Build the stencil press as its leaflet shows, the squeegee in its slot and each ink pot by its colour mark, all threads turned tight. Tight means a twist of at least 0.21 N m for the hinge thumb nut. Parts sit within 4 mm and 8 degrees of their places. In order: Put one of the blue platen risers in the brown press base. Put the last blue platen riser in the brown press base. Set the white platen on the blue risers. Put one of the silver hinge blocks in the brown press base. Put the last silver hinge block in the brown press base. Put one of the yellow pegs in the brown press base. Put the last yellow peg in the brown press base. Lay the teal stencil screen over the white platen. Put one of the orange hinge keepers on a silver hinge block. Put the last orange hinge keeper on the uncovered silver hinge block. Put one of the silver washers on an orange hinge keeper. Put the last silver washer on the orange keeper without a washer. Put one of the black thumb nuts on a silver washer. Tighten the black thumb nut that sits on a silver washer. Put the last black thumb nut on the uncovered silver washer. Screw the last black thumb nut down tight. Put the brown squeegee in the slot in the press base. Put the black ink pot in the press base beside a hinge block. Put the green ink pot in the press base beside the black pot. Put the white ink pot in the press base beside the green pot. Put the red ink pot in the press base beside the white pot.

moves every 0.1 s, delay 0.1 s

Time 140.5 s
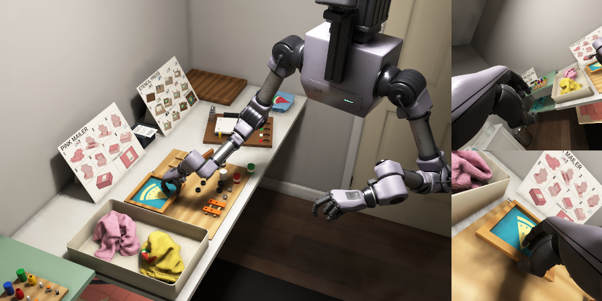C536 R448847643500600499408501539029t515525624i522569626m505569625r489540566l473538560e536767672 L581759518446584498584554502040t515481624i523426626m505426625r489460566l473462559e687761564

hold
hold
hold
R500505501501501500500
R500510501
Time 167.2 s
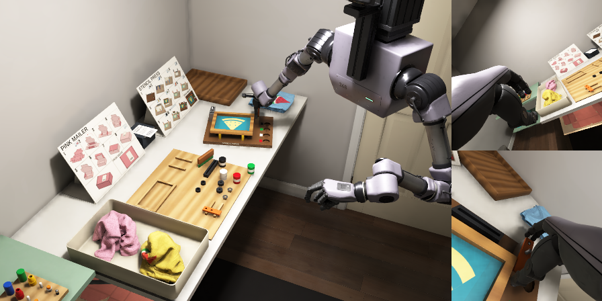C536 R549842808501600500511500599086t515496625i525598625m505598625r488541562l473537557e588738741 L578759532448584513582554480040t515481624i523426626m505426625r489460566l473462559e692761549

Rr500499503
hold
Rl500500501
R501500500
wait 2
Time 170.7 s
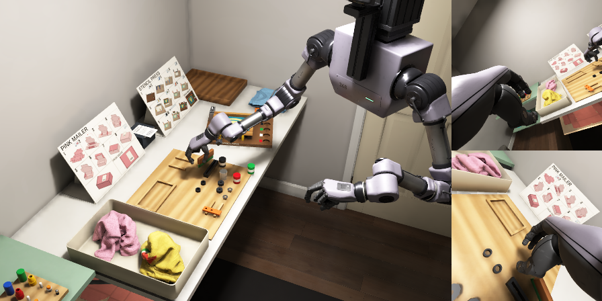C536 R476829675500600501400500492036t515522624i523573625m505572625r489540566l473537559e575762706 L578759532448584512582554480040t515481624i523426626m505426625r489460566l473462559e692761549

R520500433499467499500
R520502432499465499500
R518507436499465499500
R518516440499465499500
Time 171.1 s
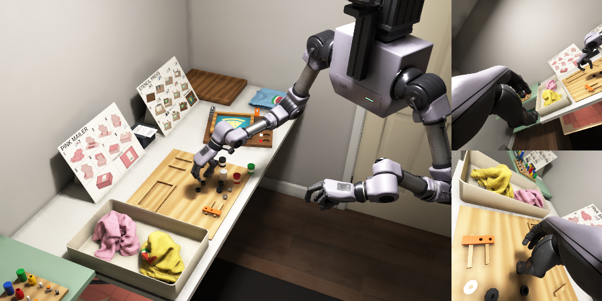C536 R484829647500600501415500448036t515522624i523573625m505572625r489540566l473537559e577767693 L578759532448584512582554480040t515481624i523426626m505426625r489460566l473462559e692761549

R514530454499467499500
R510540467499469499500
R505539484499477499500
R503532494500484500500
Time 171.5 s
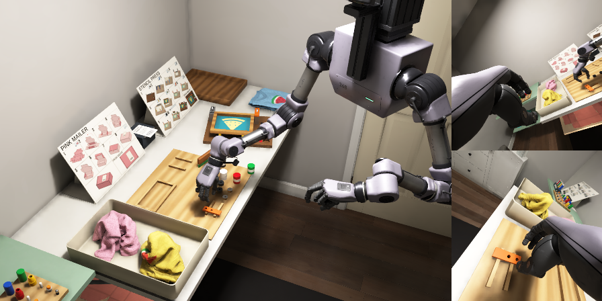C536 R490837628499600501443500418036t515522624i523573625m505572625r489540566l473537559e572768678 L578759532448584512582554480040t515481624i523426626m505426625r489460566l473462559e692761549

R501518500500492500500
R501507501
hold
hold
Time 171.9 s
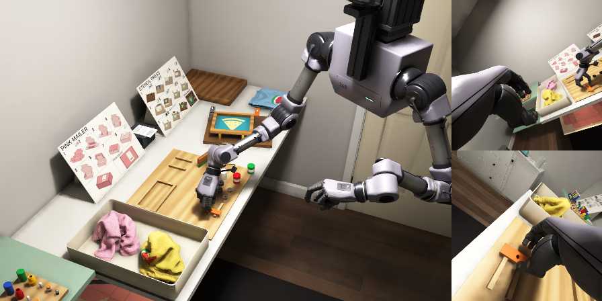C536 R490848625499600500461500408036t515522624i523573625m505572625r489540566l473537559e567767674 L578759532448584512582554480040t515481624i523426626m505426625r489460566l473462559e692761549

hold
hold
R500505501
R500510501
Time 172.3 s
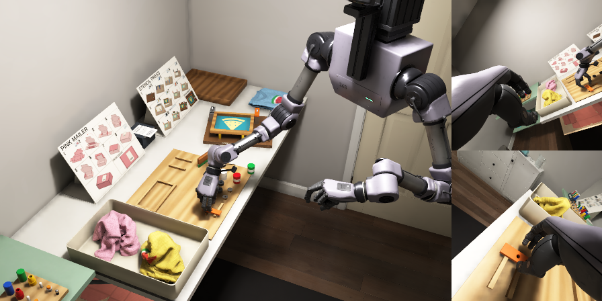C536 R491848625500600500461500408036t515522624i523573625m505572625r489540566l473537559e567767674 L578759532448584513582554480040t515481624i523426626m505426625r489460566l473462559e692761549

R500512501
R500511500
R500510500
R500508500
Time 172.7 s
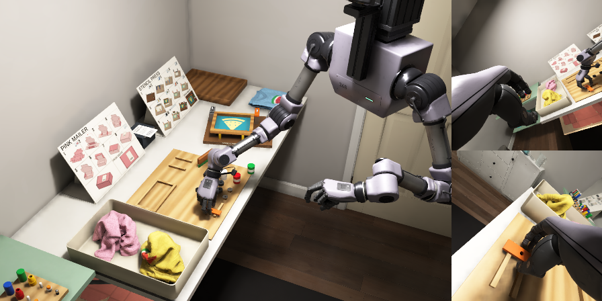C536 R491853626500600500461500408036t515522624i523573625m505572625r489540566l473537559e565766672 L578759532448584512582554480040t515481624i523426626m505426625r489460566l473462559e692761549

R500504500
hold
hold
R500500500500500499500t500502500i500499500m500499500
Rt500505500i500495500m500495500
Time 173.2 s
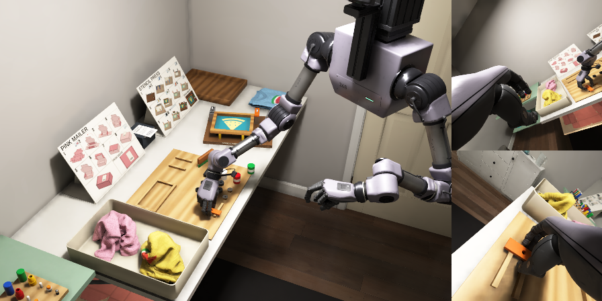C536 R491854626500600500461500408036t515522624i523573625m505572625r489540566l473537559e564766671 L578759532448584513582554480040t515481624i523426626m505426625r489460566l473462559e692761549

Rt500509500i499492500m500492500
Rt500510500i499490500m500496500
Rt500501500i500499500m500499500
R501501501500500500500t501506498i500497499m500495498r500500499l500501499
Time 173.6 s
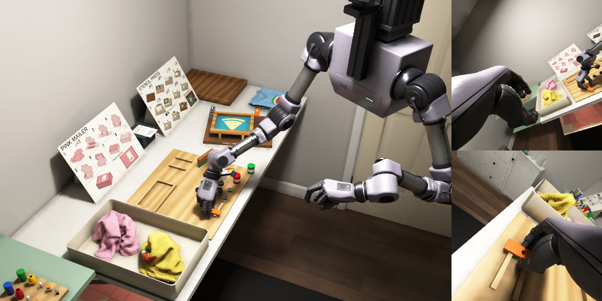C536 R490854625500600500461500408023t515529625i522566626m505568626r489540566l473537559e564765670 L578759532448584512582554480040t515481624i523426626m505426625r489460566l473462559e692761549

R501501501t501508497i500496498m500494498r500500497l500500498
Rt501510497i500494498m500492498l500500497
Ri499493498r500500497
Rt501510498m500492498r500500497l500500498
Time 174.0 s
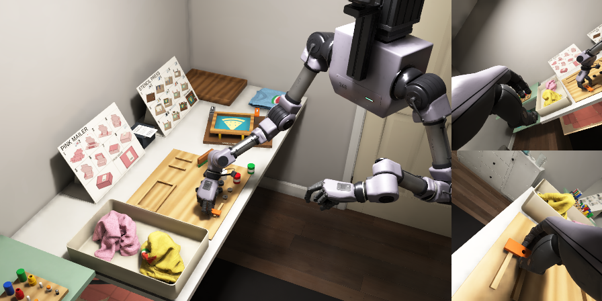C536 R490854625500600500461500408021t515531624i522566625m505568625r489540563l473537557e564766671 L578759532448584512582554480040t515481624i523426626m505426625r489460566l473462559e692761549

Rt502511497i499492498l500500498
R501500502t502512496m500491497r500500497
R501493502t502513496i499491498l500501498
R501484501t502514496m500490497r500501498l500501498
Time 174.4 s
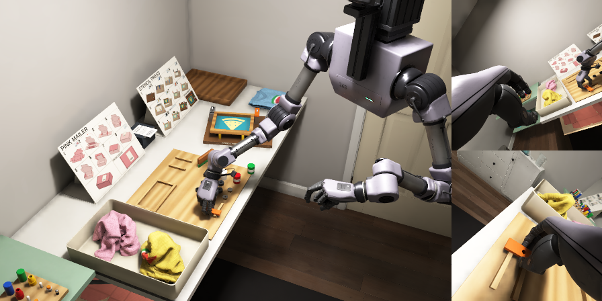C536 R490854625500600500461500408021t515531623i522566625m505568626r489540560l473537555e564766671 L578759532448584512582554480040t515481624i523426626m505426625r489460566l473462559e692761549

R500472501t502515495i499490497m500490496r500501498
R500463500t502517495i499490497r500501498l500501498
R499458500
R500457500m500492497r500501498
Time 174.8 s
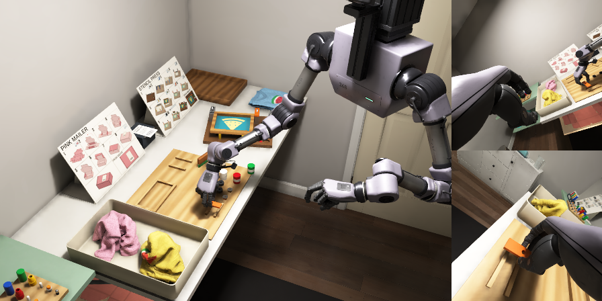C536 R491844626500600500461500408020t515530624i522565625m505566625r488541558l473539553e568767676 L578759532448584513582554480040t515481624i523426626m505426625r489460566l473462559e692760549

R500465499
R500475500t501518494r500501499l500501499
R499486500
hold
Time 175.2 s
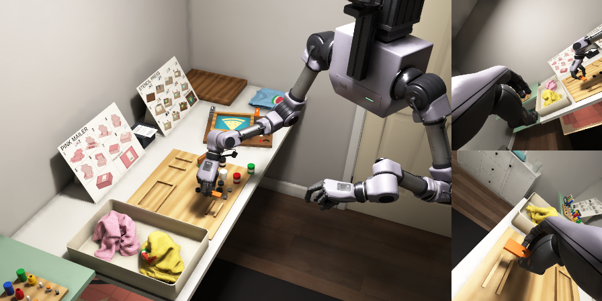C536 R491829626500600500461500408020t515530624i522565625m505565625r488542556l472539551e570768681 L578759532448584513582554480040t515481624i523426626m505426625r489460566l473462559e692760549

hold
hold
B497496500
B493488500
B487479500
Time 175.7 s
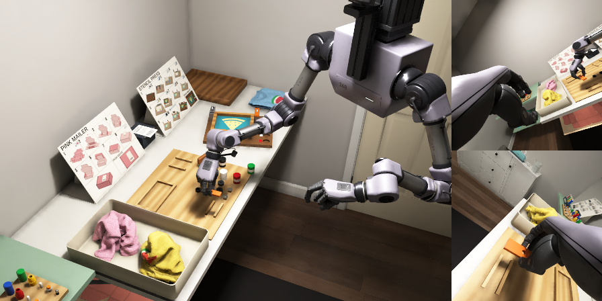C536 R491828626500600500461500408020t515530624i522565625m505566625r488542556l472540551e570767682 L578759532448584512582554480040t515481624i523426626m505426625r489460566l473462559e692761550

B482471500
B476463500
B472456500
B469451500
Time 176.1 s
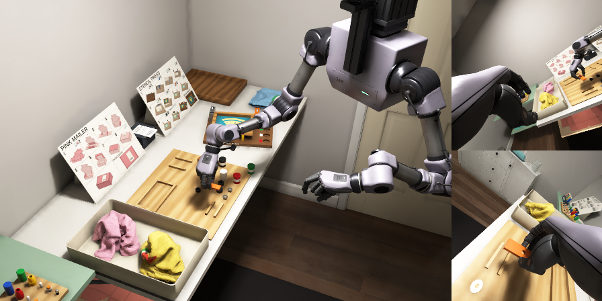C536 R490828636500600500461500408020t515530624i522565625m505566625r488542556l472540551e569767695 L577759543448584512582554480040t515481624i523426626m505426625r489460566l473462559e691760563

B466446500
B464442500
B462440501
B462439501
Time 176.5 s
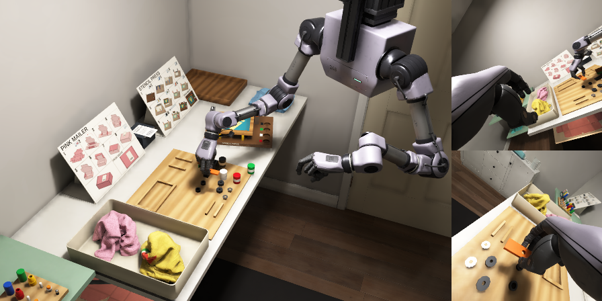C536 R488828665500600500461500408020t515530624i522565625m505566625r488542556l472540551e567767721 L575759571448584513582554480040t515481624i523426626m505426625r489460566l473462559e689760588

B461439500
B462440500
B465444500
B467448500
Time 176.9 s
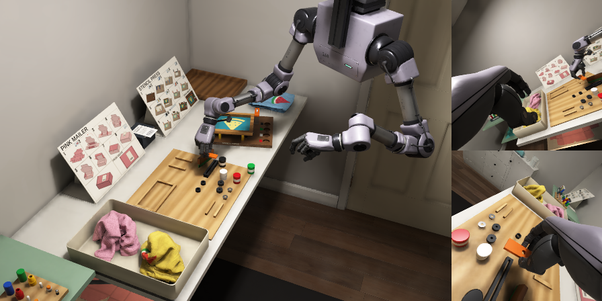C536 R486828695500600500461500408020t515530624i522565625m505566625r488542556l472540551e565767750 L573759601448584513582554480040t515481624i523426626m505426625r489460566l473462559e687761618

B470453500
B474459500
B479467500
B484475500
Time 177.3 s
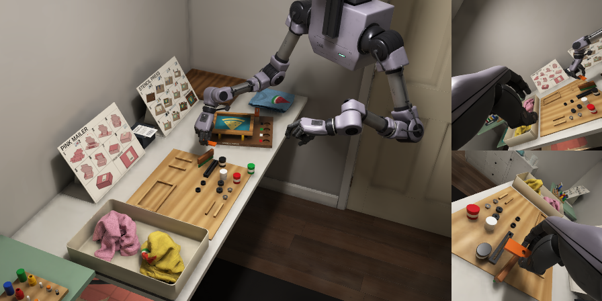C536 R484828716500600500461500408020t515530624i522565625m505566625r488542556l472540551e563767774 L572760622448584513582554480040t515481624i523426626m505426625r489460566l473462559e686761642

B489482500
Rt503518494 B494491500
hold
hold
